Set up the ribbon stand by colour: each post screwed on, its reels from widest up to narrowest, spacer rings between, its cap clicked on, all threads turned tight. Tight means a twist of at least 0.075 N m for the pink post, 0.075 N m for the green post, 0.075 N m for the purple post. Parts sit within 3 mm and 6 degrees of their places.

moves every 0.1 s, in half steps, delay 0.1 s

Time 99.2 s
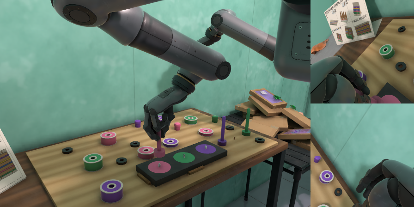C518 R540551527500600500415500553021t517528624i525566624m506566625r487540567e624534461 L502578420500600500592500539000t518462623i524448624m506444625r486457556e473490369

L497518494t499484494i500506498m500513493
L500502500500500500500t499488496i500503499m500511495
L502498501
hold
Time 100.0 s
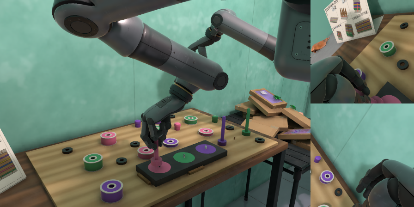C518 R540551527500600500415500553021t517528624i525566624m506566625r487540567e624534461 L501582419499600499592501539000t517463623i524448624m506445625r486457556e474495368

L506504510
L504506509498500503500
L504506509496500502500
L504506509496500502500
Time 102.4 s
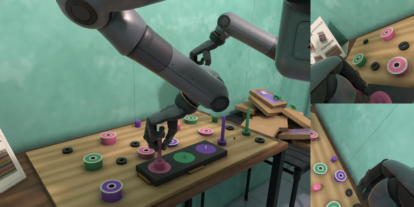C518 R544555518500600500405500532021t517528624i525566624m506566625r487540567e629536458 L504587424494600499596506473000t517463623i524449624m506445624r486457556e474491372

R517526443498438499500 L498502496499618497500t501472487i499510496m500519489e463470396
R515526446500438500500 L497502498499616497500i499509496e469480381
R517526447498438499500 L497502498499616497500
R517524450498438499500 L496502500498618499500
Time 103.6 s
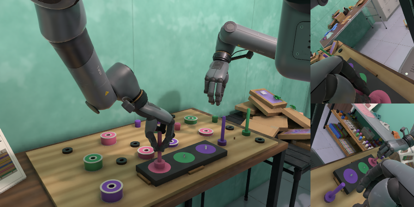C518 R556571480499600500453500412021t517528624i525566624m506566625r487540567e639534459 L503587421500600501402501478000t517463623i524450623m506445624r486457556e467483352

R515518458498478499500 L496502507499530502500t500501500i500500499m500499500
R507510476498490499500 L498502508499508502500t499502500i500499500
L499502506t499502500i500499500m500498500
R499502502 Lt499502500i500498500m500498500
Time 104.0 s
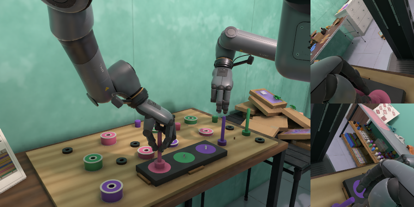C518 R559575472500600500468500405021t517528624i525566624m506566625r487540567e642533459 L503587421500600500400500502002t518465623i524447624m506444624r486457556e469484360

Lt499506500i501492500m500493500r500501502
Li501489500m500492500r500501505
Lt499503500i501487501m500493500r500501505
Lm500498500r500501506
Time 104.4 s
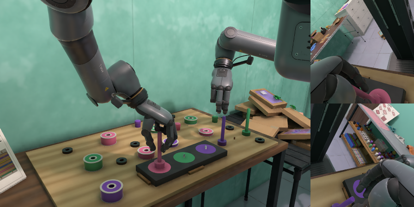C518 R559575473500600500468500405021t517528624i525566624m506566625r487540567e642533459 L503587422500600500400500501015t517470623i525439623m506436624r487459560e469484360

L501500498500474500500i500499501m500501500r500501505
L500500496500426500500r500501504
L501500494501394498500r500500503
L503498495503384499500
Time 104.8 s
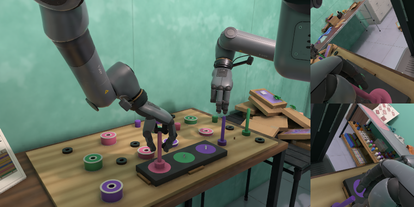C518 R559575473500600499467499405021t517528624i525566624m506566625r487540567e642533459 L503587422500600499406499466017t517470623i525435625m506436624r487460565e468484355

L503498499502382501500r500500501
L505498503501380498500
L503498506502380497500
L501498505503382499500e500496516
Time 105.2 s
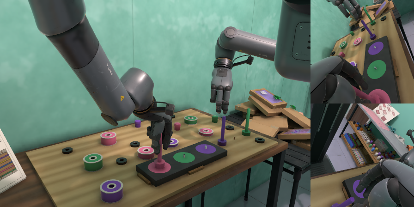C518 R559575472500600500468500405021t517528624i525566624m506566625r487540567e642533459 L504587422501600500468500405017t516470623i525436625m506436624r487460567e466478344

L499500502501382503500e501540510
L500502496497382501500
L499502497499382502500e510562547
L500502500499382502500
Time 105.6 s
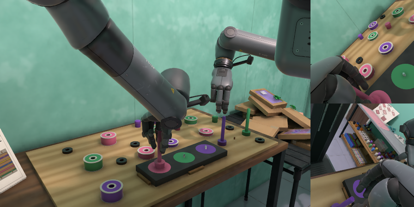C518 R559575472500600500468500405021t517528624i525566624m506566625r487540567e641532459 L503587423501600500553499415017t516470623i525436625m506436624r487460567e467483348

L501500505499384502500t500496500i500505500m500504500e527570566
L502498504499384502500
L501498503499382502500i500505500m500504500e536570553
L499500502499382502500t500497500i500505500m500505500
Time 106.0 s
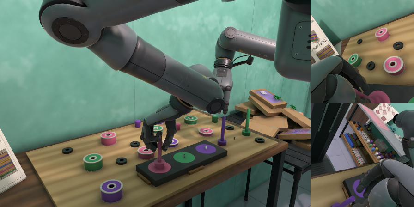C518 R559575473500600500468500405021t517528624i525566624m506566625r487540567e642533459 L503587423501600500599499488010t516467623i525440625m506440624r487460567e471497360

L502500501499410502500t500501500i500505500e531550530
L502500501499456502500i499506500m500505500
Lt501500500i500503500m500501500
Lt502488497i500505498m500506497r500500498
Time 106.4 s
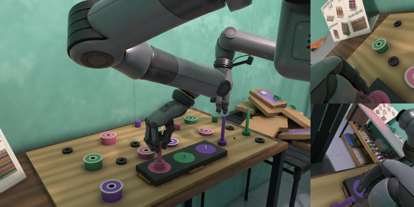C518 R559575473500600500468500405021t517528624i525566624m506566625r487540567e642533459 L503587424500600500592500540006t516468623i524446625m506443625r487460567e477507366

Lt503476492i499510495m500511494r500500497
R503506495 L502500501500526500500t503474490i499511494m500513493
R509518489 L503500499500572500500t502482492i499508496m500510494r500500497
R509532484 L504500498500604500500t501481493m500512494r500500497e465440468
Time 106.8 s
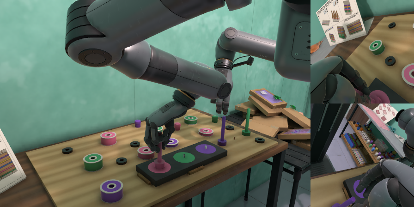C518 R559576472500600499468499405021t517528624i525566624m506566625r487540567e642533459 L503587424500600500597500525000t518462623i524450623m506443625r487460564e477507366

R506546490 L502500497500616500500t501480492m500514493r500500497
R500554496 L499500497498618499500t502478491i499508497m500515493r500500497e465426448
R500556500 L498500496498616499500t502475488i499510496m500517491r500500497
R500546500t500506500i500496500m500494500 L498500496500616500500t502473487e477432436
